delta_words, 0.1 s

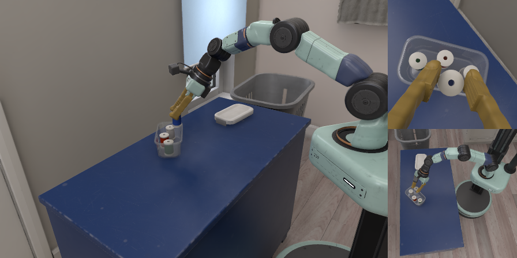R -64 378 858, -58 81 0, -2 -2 100, 29. Camera 502, -1 46 89, 100 3 0

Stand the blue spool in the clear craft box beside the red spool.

R left 8 down 4 near 2 close 2
